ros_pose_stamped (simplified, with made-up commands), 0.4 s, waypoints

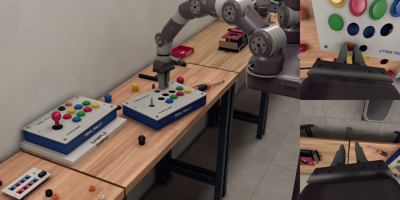R 258 -427 251, 0 0 -100, -26 97 0, 32. L 543 54 75, 0 0 -100, 26 96 0, 20. Base. Camera -303 1646 893, 45 -78 -44, -87 -50 -1
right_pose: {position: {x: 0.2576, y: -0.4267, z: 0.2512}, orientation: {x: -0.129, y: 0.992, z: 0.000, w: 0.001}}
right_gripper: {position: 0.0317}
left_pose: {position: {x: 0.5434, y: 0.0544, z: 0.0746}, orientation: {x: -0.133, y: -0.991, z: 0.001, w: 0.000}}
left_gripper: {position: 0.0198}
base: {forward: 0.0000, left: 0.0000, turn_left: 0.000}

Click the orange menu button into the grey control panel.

right_pose: {position: {x: 0.2566, y: -0.4265, z: 0.2514}, orientation: {x: -0.129, y: 0.992, z: 0.000, w: 0.002}}
left_pose: {position: {x: 0.5435, y: 0.0535, z: 0.0766}, orientation: {x: -0.133, y: -0.991, z: 0.000, w: 0.001}}
left_gripper: {position: 0.0318}
base: {forward: -0.0001, left: 0.0001, turn_left: 0.000}
